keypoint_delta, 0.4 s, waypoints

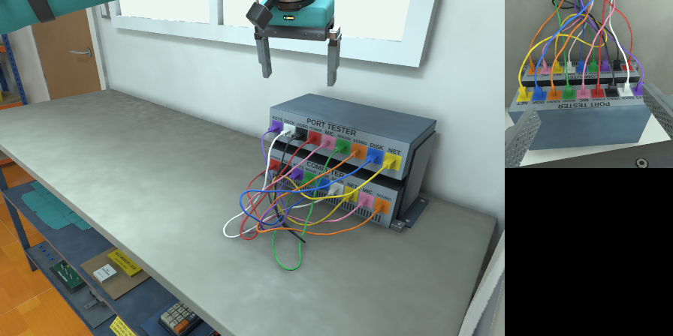R 82 123 598, 16 94 30, -89 0 46, 110. Base. Camera 465, 1 46 89, 100 -1 0

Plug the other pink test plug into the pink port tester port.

done
